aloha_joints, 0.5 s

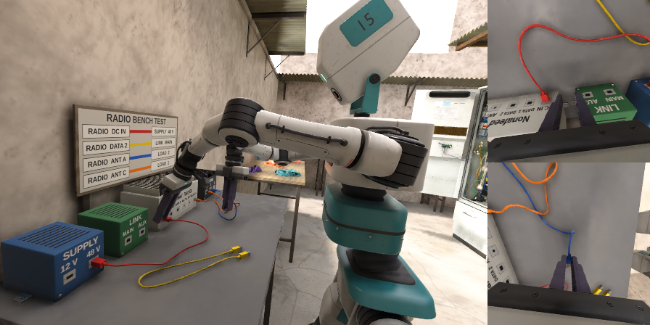R joints 72 32 -69 94 78 -95 -16, 489 -114 80, 2 14 -99, -96 27 2, 13. L joints 101 11 -119 67 89 -56 59, 663 78 79, 42 -1 -91, 0 100 0, 31. Torso joints 381. Base. Camera 230 774 397, 22 -96 -14, -97 -24 8
[1.764, 0.193, -2.072, 1.163, 1.560, -0.975, 1.031, 0.24, 1.253, 0.555, -1.197, 1.648, 1.368, -1.659, -0.279, 0.10, 0.381, 0.000, 0.000, 0.000]

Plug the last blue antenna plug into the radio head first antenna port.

[1.765, 0.193, -2.071, 1.163, 1.561, -0.976, 1.030, 0.24, 1.249, 0.526, -1.190, 1.523, 1.098, -1.554, 0.410, 0.00, 0.381, 0.000, 0.000, 0.000]
